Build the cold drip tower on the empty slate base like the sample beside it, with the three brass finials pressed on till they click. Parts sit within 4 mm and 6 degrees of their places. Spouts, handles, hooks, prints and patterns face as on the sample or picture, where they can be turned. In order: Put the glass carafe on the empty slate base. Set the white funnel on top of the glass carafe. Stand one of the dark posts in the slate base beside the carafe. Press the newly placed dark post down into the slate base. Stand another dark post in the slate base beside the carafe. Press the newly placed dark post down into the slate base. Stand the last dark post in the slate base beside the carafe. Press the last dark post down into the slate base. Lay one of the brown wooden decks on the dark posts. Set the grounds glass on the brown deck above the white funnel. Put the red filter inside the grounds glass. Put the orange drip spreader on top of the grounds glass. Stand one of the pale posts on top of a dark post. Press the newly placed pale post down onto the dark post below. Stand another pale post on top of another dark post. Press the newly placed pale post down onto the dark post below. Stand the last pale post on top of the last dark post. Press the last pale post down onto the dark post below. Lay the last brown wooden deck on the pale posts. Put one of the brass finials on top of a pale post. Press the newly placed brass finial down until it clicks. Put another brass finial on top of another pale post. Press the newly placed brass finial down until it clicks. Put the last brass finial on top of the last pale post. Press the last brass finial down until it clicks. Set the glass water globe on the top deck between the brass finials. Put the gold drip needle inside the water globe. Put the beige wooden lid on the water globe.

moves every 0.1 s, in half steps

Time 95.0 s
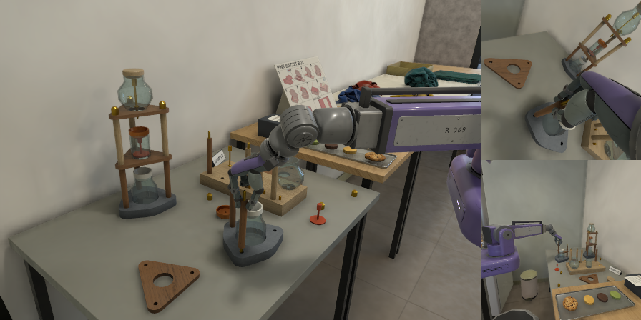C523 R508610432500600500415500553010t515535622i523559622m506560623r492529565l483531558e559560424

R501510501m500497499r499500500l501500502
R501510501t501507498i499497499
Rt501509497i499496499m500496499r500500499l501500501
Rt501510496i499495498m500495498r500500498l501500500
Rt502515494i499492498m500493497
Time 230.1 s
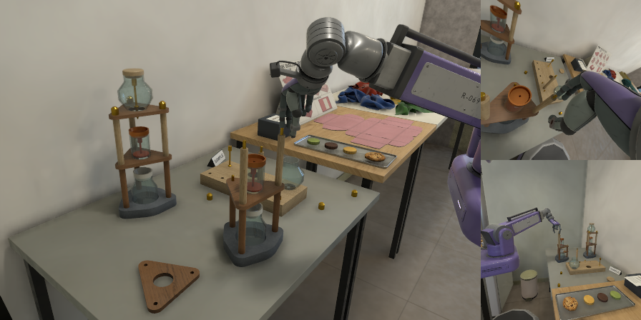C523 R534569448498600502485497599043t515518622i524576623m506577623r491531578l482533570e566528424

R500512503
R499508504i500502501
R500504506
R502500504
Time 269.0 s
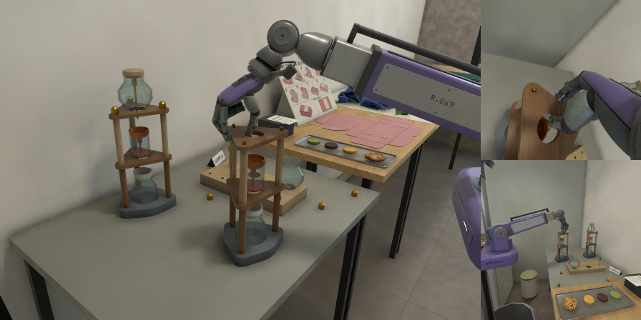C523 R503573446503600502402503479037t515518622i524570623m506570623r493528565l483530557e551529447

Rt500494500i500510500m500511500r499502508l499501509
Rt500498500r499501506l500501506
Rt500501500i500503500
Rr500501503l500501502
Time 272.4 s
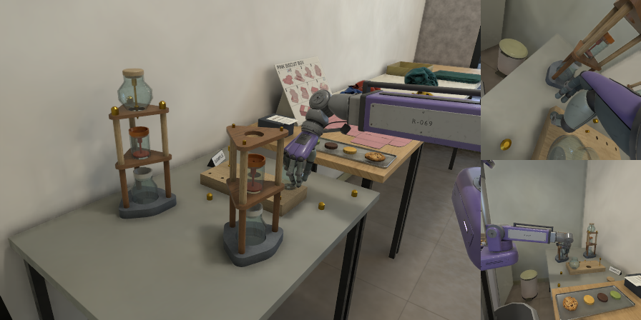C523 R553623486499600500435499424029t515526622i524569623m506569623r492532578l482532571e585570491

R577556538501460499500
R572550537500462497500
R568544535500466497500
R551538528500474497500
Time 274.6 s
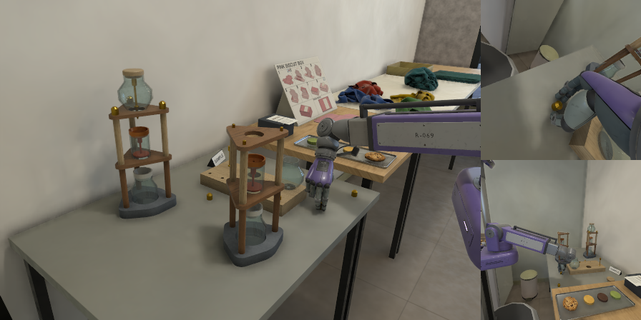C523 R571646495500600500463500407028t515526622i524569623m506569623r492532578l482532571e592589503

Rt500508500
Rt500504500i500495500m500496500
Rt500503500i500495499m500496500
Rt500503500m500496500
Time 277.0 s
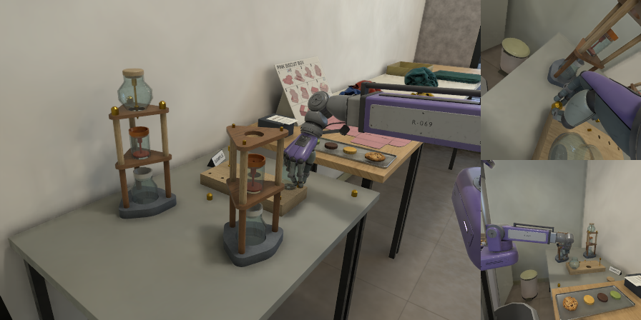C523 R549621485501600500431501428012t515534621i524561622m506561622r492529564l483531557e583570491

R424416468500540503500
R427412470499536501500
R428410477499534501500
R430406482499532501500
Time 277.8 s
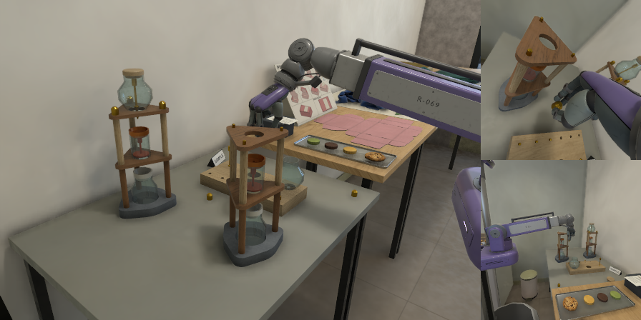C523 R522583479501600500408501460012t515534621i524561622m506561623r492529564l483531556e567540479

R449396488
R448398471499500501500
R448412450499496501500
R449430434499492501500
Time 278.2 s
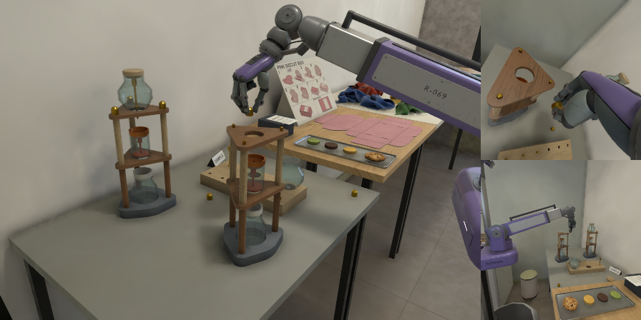C523 R511564472501600500408501460012t515534621i524561622m506561623r492529564l483531556e556523476

R453460430500490500500
R458492434500488500500
R470516450499490501500
R483526474499494501500
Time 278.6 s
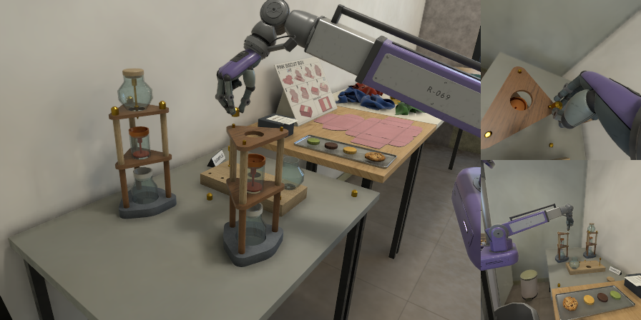C523 R503563460501600500411501453012t515534621i524561622m506561623r492529564l483531556e547520467

R495522490
R500510497
hold
hold
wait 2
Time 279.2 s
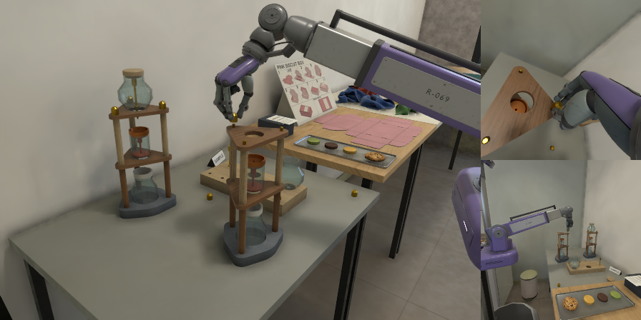C523 R502565459501600500412500453012t515534621i524561622m506561623r492529564l483531556e547523466

R503502503
R503506503
R501508501
R503510500
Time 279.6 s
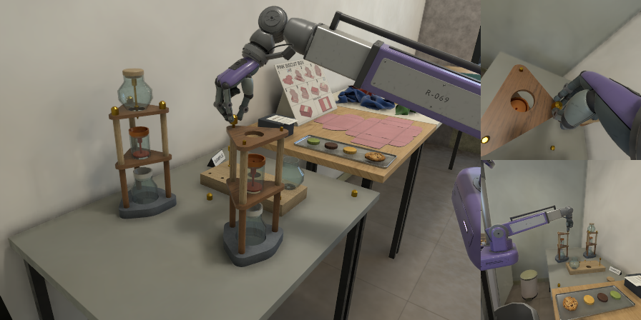C523 R502567460501600500412500453012t515534621i524561622m506561623r492529564l483531556e547524466

R503510500
R501510501
R501506501
hold
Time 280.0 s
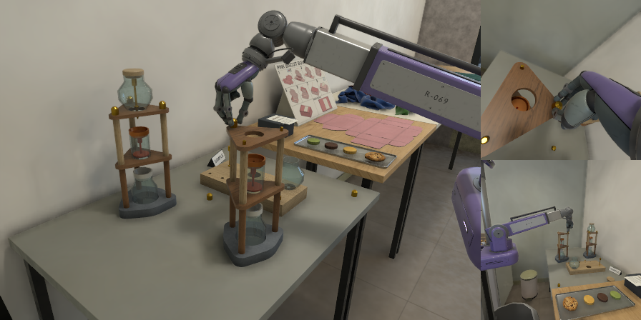C523 R502569460501600500412500453012t515534621i524561622m506561623r492529564l483531556e547526466

Rm499493497
hold
hold
R501504501t501514495i499494499m500491496
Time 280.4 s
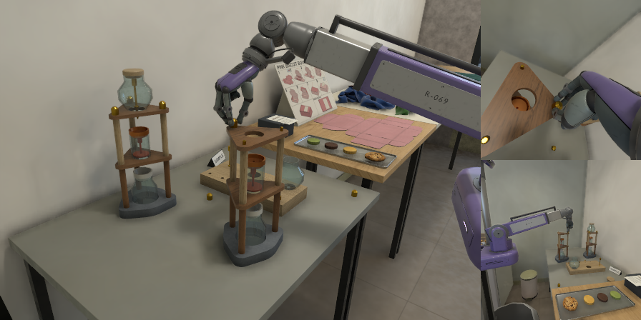C523 R502569460501600500412500453012t515534621i524561622m505561622r492529564l483531556e547526466

R501512501t501515494m500490496
R503516500t501516494i499493499
R501520501t501515494
R501520501500498500500t501514495i499495499
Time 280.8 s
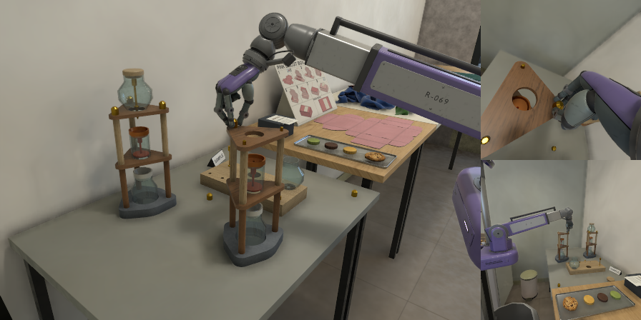C523 R502570459500600500412500453010t515535621i524560622m506560622r492529564l483531556e547527466

Rt501513495i499494498m500493497
hold
Rt501512496i499495499m500493498
Rt501515495i498494499m500492498
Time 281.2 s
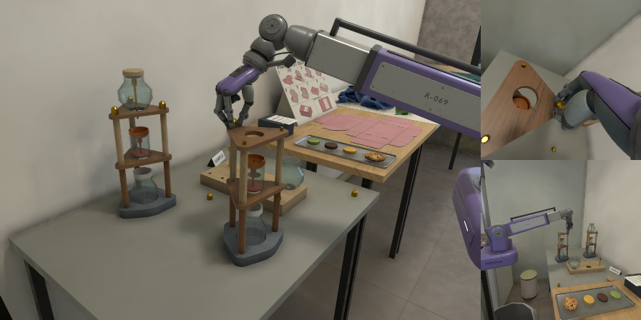C523 R502571459500600500412500452010t516535621i524560622m506561622r492529564l483531556e547528466

R501510501t501511496i499496499m500494498
R501506501t500508498i499497500m500495499
R501502501t500506499i500498500m500496499
R501498501t500504499i500499500m500497499r499500499l500500502
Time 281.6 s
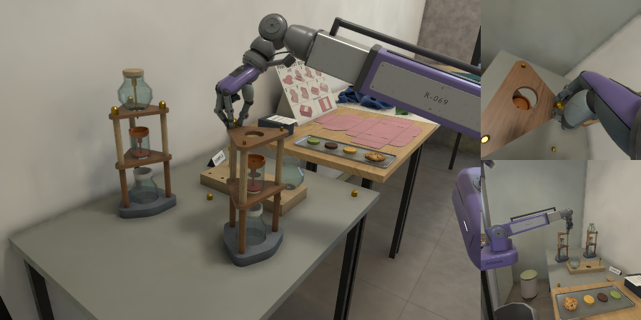C523 R502570459500600500412500452011t515534621i524560622m506561623r492529564l483531556e547527466

R501496501t500504499r499501500l501500503
Rt500503499i499500500r500501502l501500504
Rm501497499r500501503l501500505
R501500501t500503499r500500503
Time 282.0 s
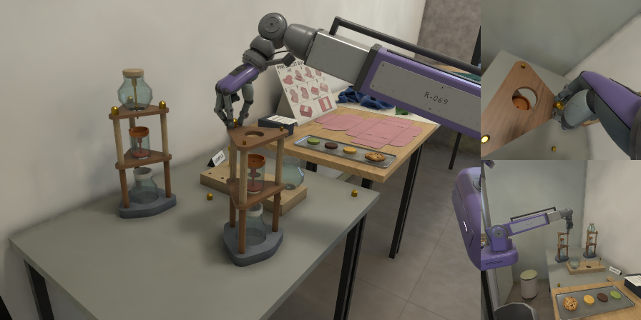C523 R502570460500600500412500452013t515533621i523561623m506561623r492530568l483531560e547527466

Rm500498499r499500502l500500504
Rt500503499r499500502l500501504
Ri501500500
Rr500500501
Rt500502500l501500502
R501496501
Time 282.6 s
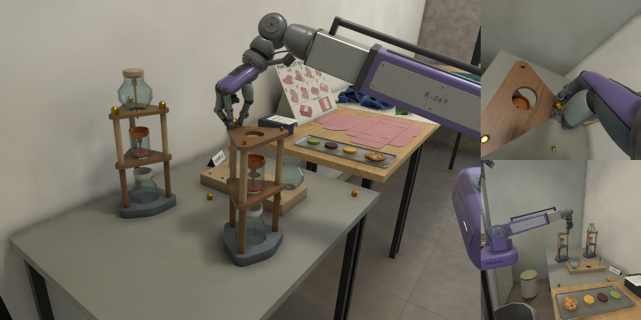C523 R502570460500600500412500452013t515533622i524561623m506562623r492530572l483531564e547527466

R501492501i499500500
R501492501
R503494500l500500502
hold
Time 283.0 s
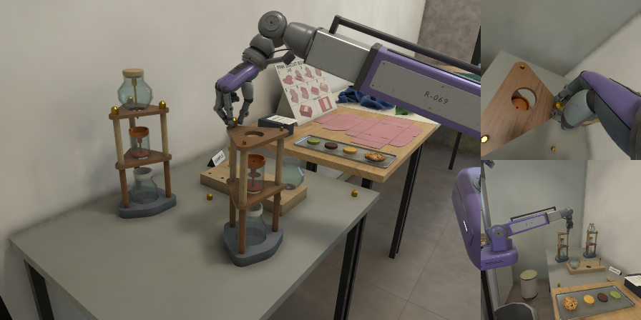C523 R502569460500600500412500452014t515533622i523561623m506562623r492530572l482531565e547526466

hold
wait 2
R501500501t500507498i500498500m500496499
R501502501i500497500l501500500
R501502501t500502500i500499500m500499500
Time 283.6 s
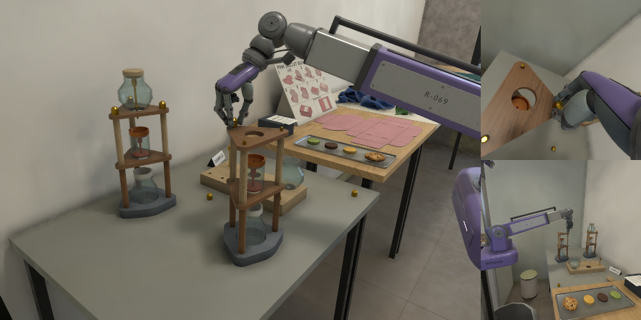C523 R502569460500600500412500452013t516534622i524561623m506562623r492530572l482531565e547526466

Rt500499500i500501500m500501500r500500501l500500501
Rt500498500r500500501l500500501
Ri500502501m500501500r500500499
Rt500498500m500501500r500500499
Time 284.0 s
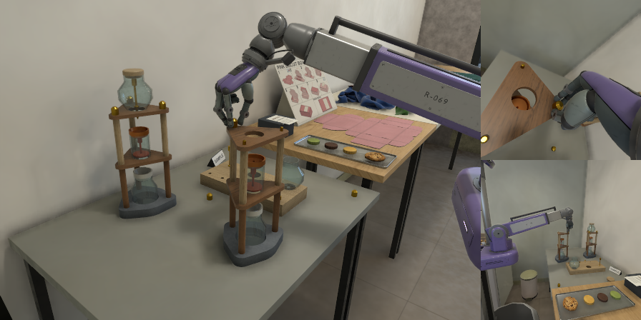C523 R502570460500600500412500452016t515531622i524562623m506563623r492530573l482530566e547526466

Ri500502500
Rr500500502l500501502
Ri500501500r500501503
R503492500m500501500r500501503l501501502
R503484500r500501503l501501502
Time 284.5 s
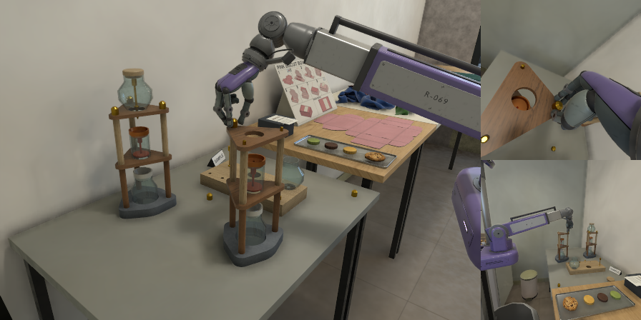C523 R502569460500600500412500452019t515530622i524564623m506564623r492531576l482531568e547526466

R503478500l500501502
R504478501l500501502
Rl500501502
R501494501
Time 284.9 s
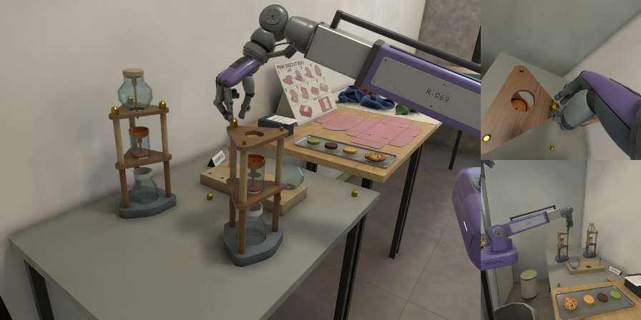C523 R503566460500600500412500452019t515530622i524564623m506565623r492531578l482532570e547523466

Rl500500501
Rt500504500i500495499m500496500
Rt500506500i500494499m500495500
Rm500494500
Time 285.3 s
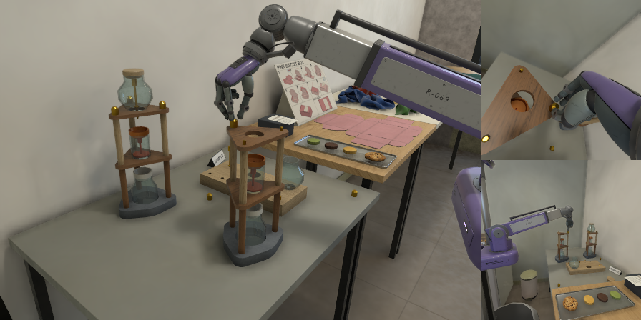C523 R502566460500600500412500452010t515534622i524559622m506560623r492531578l482532570e547523466

Rt500504500
Rt500504499m500497499
Rt501510496i499496499m500494498r500499497l501499498
R503502500t500501500i500499500m500499500r499500500l500500501
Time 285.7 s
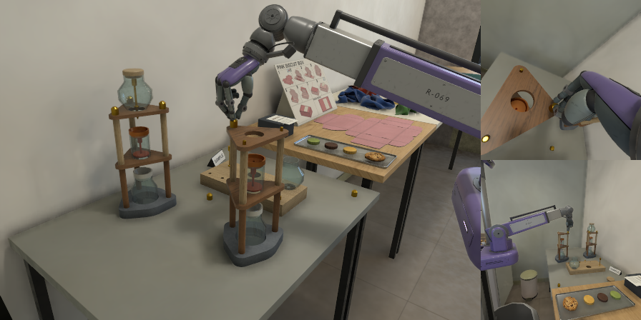C523 R502566460500600500412500452000t516542620i523556622m506555622r492531577l482532569e547523466

R503506500t499498501m500501501
R503512500m500503501
R501518501t499495502
R501522501m500502500
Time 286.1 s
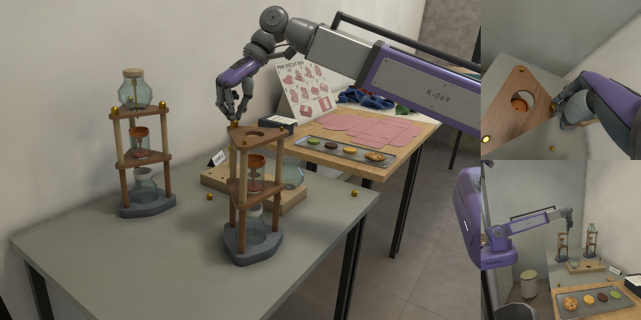C523 R503566459500600500412500453002t515540621i524557622m506557622r491531579l481532571e547524466

R501526501500500500500t499495502l501500500
R500528503m501502501
Rt500498501i500499500m501501501
Rt500505499i499497500m500498500r500500498l501500499
Rt500507498i499496499m500497499r501499496l501499497
Rl502499496
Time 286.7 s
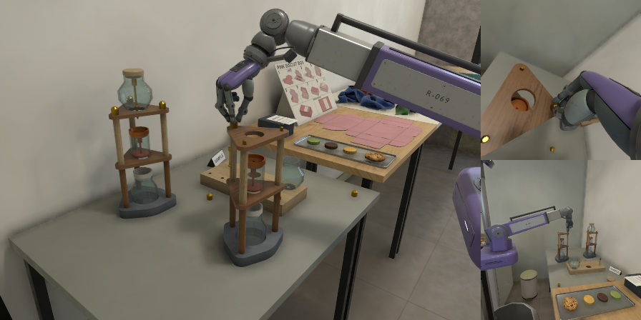C523 R503568459499600500412499453004t515538621i524556622m506558622r491531577l482532569e547525466

R501518501r500499496l502499496
R501510501r500499496l501500497
R501502501r500499496l501500498
R500494503r500499496l501500498
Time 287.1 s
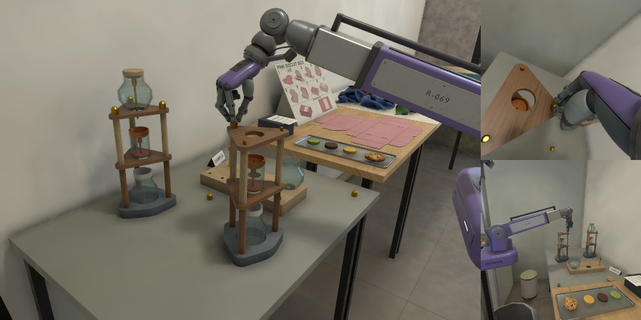C523 R503567459499600500412499453004t515539621i524556622m506559622r492530573l483531564e547525466

R501490501t500504498i500498499m500498499l500500499
R501490501t500501499i500501500m500499499r500500501l500500501
Rt500498501m500500499
R501498501t500494502i500505502m500504501r500501503l500501502
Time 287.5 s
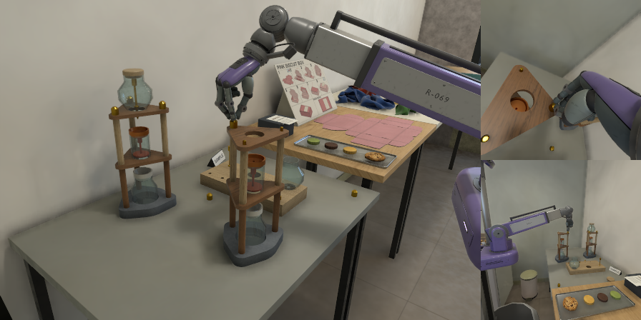C523 R502566460500600500412500453001t515541620i523556621m506558622r492529573l483531564e547523466

Rt500491501i500508502m500507501r500501503l500501502
Rt500491500i500508501m500507501r500501503l500500504
Rt500494500r499501503l500501505
Rm500501500l500501502
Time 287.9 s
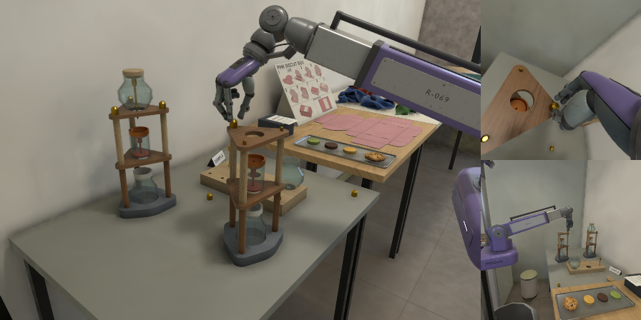C523 R502566460500600500412500453019t515531621i523564623m506566623r492531577l482531568e547523466

Rl500501502
Rl500501502
hold
R503500500
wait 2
R501502501
R501506501
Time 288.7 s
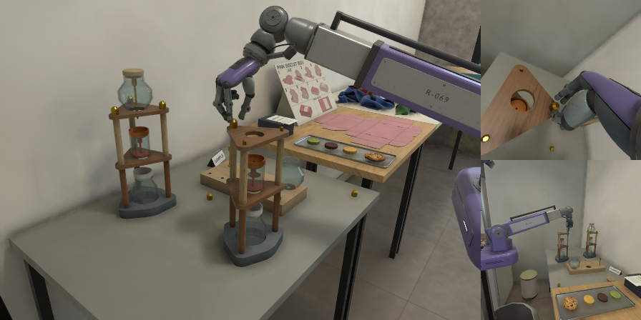C523 R503566460500600500412500452020t515530622i523565623m506566623r491531578l482532570e547524466

R501510501
R503512500
R503512500
hold
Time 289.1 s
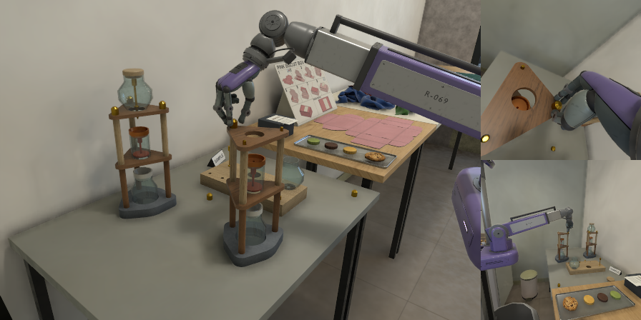C523 R503569460500600500412500452020t515530622i523565623m506566623r491531578l482532570e547526466

hold
hold
Rt500503500i500495499m500497500
Rt500504500m500496500
Rt500504500m500496500
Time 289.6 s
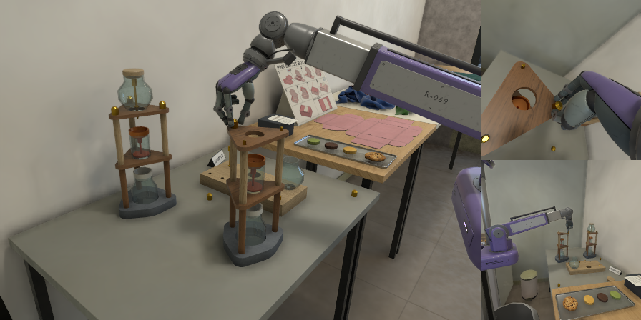C523 R503569460500600500412500452015t515532622i523561623m506563623r491531578l482532570e547526466

Rt500501500i500501500m500500499
Rt500505498i500499500m500498499r500500498l501500499
Rt501509496i499496499m500496498r501499496l501499496
Rt501510496i499495499m500495498
Rt501509497i499495499m499494498r500499496l502499496
R501498501r500499496l501500496
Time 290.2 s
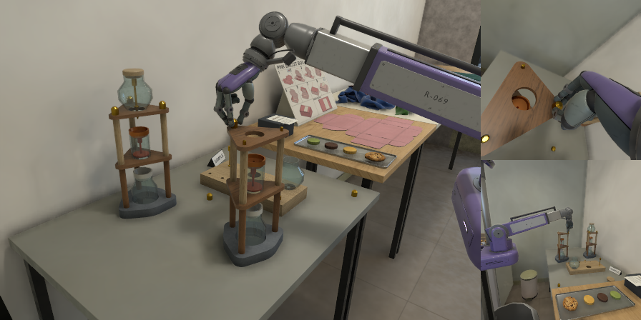C523 R503569460500600500412500452012t516535621i523561623m506562622r492530574l483531565e547526466

Rr500499496l501500496
Rt501510497i499495499m500494498r500499496l501499496
Rr500499496l501500496
Rr500499496
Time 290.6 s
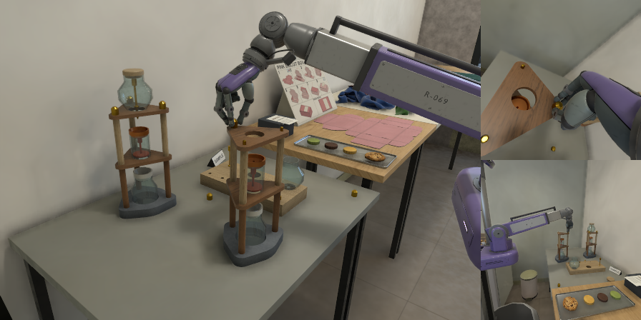C523 R502569460500600500412500452012t515534621i523560622m506561622r492529570l484531560e547526466

Rt500509497i500496499m500495498r500499496l500500498
R501494501t500507498i500497499m500497499r500500496l500500498
R501492501t500505499i500498500l500500499
R503492500t500504499i500499500m500498500l500500502
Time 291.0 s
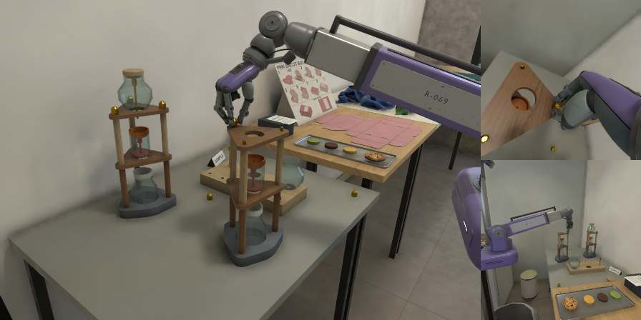C523 R502569460500600500412500453012t515534621i524560622m506562622r492529566l484531557e547526466

Rr500501500l500500504
Rt500504499r500501501l500500505
Rt500503499i500499500r499501502
Rr499500502l500500504
Rm500498499r500500502l500500504
Rt500503499
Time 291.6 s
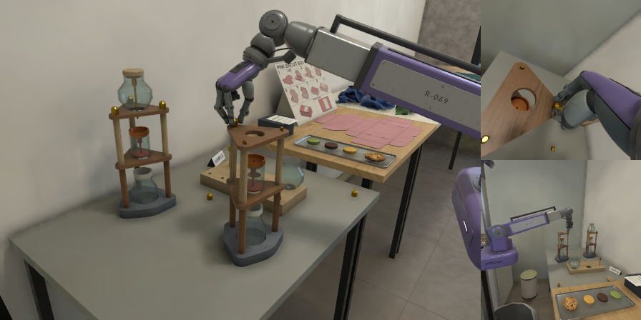C523 R503568460500600500412500453013t515533622i524560622m506562623r492530571l482531563e547526466

Rr500500501l501501503
Ri499500500
R501500501
R500504500
R500506500t500501500m500499500l500500501
Rt500499500i501500500m500499500l500500499
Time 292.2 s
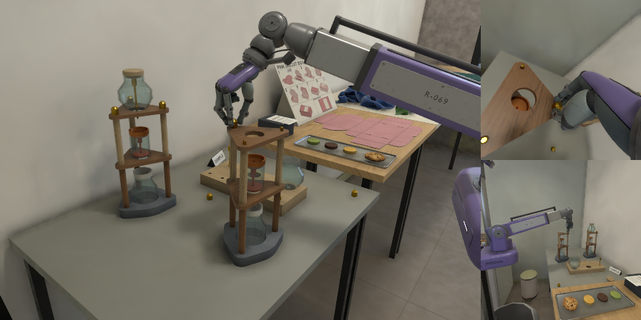C523 R502569459500600500412500452014t515533622i523561623m506562623r492530572l483531564e547526466

Rm500501500l500500499
Rt500499500i500501500l501500500
Rt500499500i500502500m500502500
Rt500499500m500502500l500500501
Rt500496500i500504500m500504500r500500501l500500501
Rt500497500i500505500r500501503l500501502
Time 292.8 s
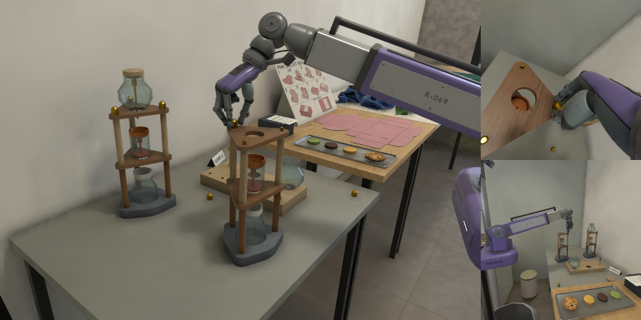C523 R502570459500600500412500452019t515530622i524563623m506565623r492530572l482531564e547526466

Ri500504500l500501502
Rr500501503l500501502
Rr499501503l500501505
hold
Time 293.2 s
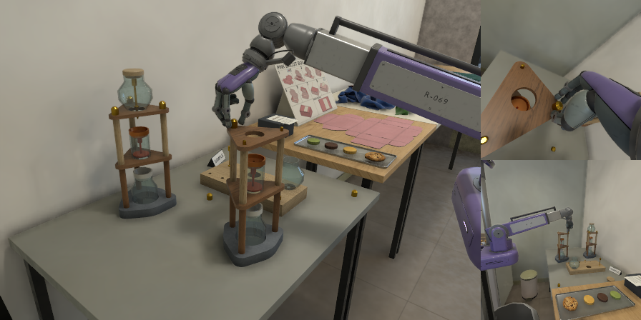C523 R502570459500600500412500452024t515528622i524567623m506567623r492531576l482532567e547526466

hold
R501486501
R502474504500502500500t500498500i500502500m500502500
R506464514500506500500t500497500
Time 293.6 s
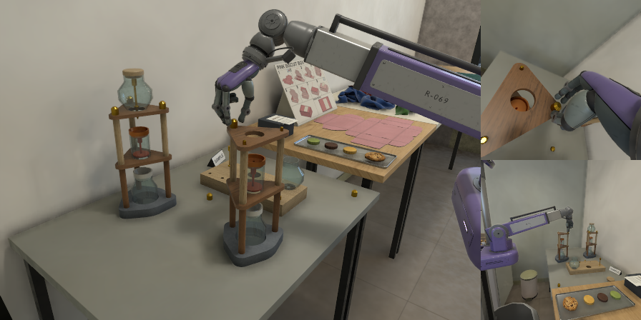C523 R502567460500600500412500453025t515528622i524568623m506568623r491531578l482532570e547525466

R514464529500510500500i500502500m500502500
R530472553500518500500
R547482570500524500500
R567500578500524500500
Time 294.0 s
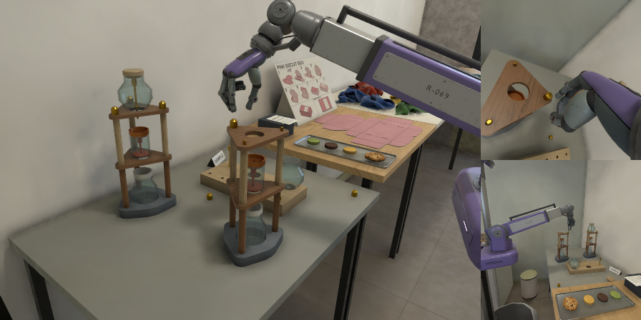C523 R507562469500600500407500463029t515525622i524569623m506570623r491532578l482532570e553520472

R579518576500518500500
R586534572500512500500
R588542567501510499500
R583550563
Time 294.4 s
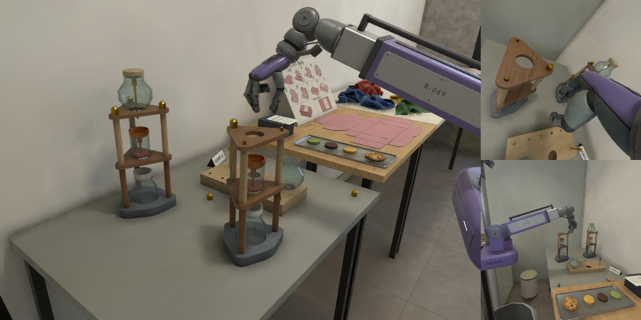C523 R524568483499600499404499473029t515525622i524569623m506570623r491532578l482532570e569526480

R582554562501506499500
R579560562
R577562561501504499500
R572566561
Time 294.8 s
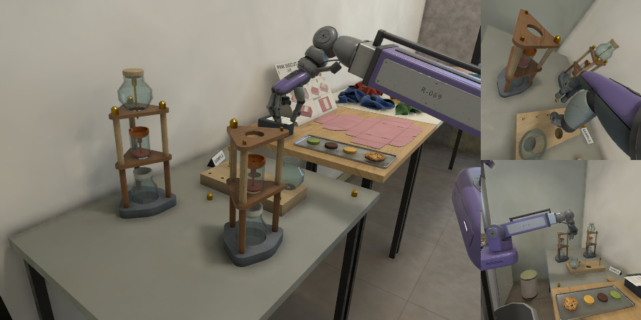C523 R540580496499600500403499476029t515525622i524569623m506570623r491532578l482532570e583536489

R570570559501502499500
R569572558
R569572558
R570574557501498499500
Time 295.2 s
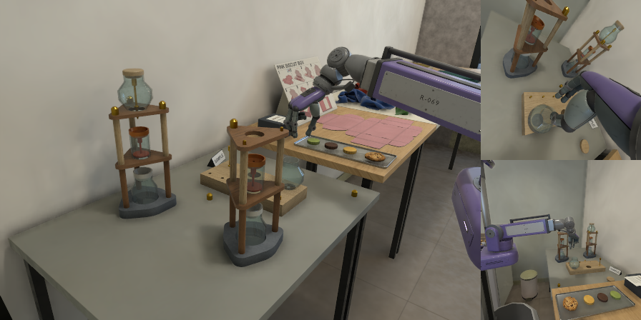C523 R554594507500600500403499477029t515525622i524569623m506570623r491532578l482532570e595548497

R570574554501494499500
R570572545501490499500
R568568535500488500500
R560558526500486500500
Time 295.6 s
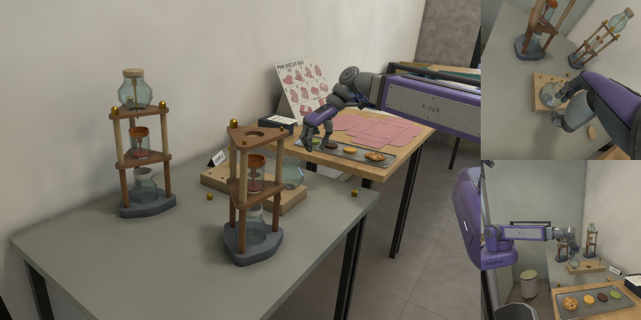C523 R568609517499600500404499471029t515525622i524569623m506570623r491532578l482532570e605559506

R554548518501486499500
R554546512501482499500
R563550509500478497500
R574556506500470497500
